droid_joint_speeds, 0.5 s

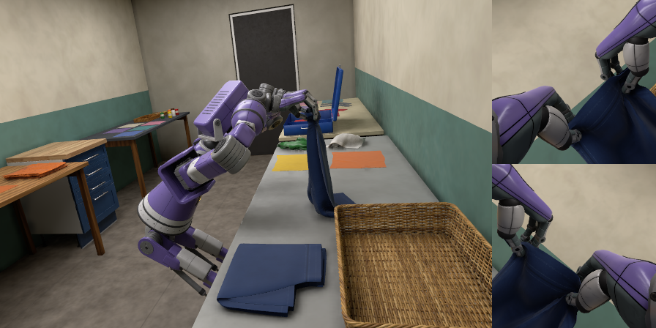R joints 152 41 -70 116 -124 79 -120, 558 -58 375, 62 11 -78, 74 24 63, 1, tips 16 41 123, 22 57 126, 5 56 125, -13 50 122. L joints 145 40 -61 117 53 -84 56, 556 67 375, 62 -10 -78, -74 23 -63, 0, tips 15 -40 123, 19 -54 125, 5 -53 125, -13 -48 122. Torso joints 254. Base. Camera 612 -1372 608, -23 93 -28, 97 21 -12

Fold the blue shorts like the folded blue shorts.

[-0.01, 0.03, 0.01, 0.12, 0.01, 0.05, 0.08, 1.00, -0.005, -0.026, 0.015, 0.000, 0.012, 0.007, 0.000, 0.003, 0.003, 0.000, -0.002, 0.000, -0.02, 0.03, 0.01, 0.12, 0.01, -0.05, 0.07, 1.00, 0.000, 0.000, 0.000, 0.000, 0.000, 0.000, 0.000, 0.000, 0.000, 0.000, 0.000, 0.000, 0.000, 0.000, 0.000, 0.000]
